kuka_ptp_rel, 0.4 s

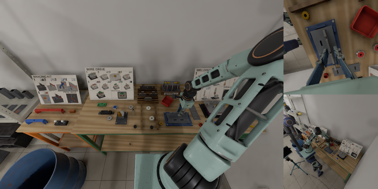R joints 49 38 32 120 -39 32 100, 412 -157 74, 0 -1 -100, 100 2 0, 22. Torso joints 445. Base. Camera -1 136 730, 68 1 -74, 1 -100 0

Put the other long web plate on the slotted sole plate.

PTP_REL {A1 1.66, A2 -2.53, A3 2.23, A4 0.10, A5 2.67, A6 2.34, A7 -2.08}
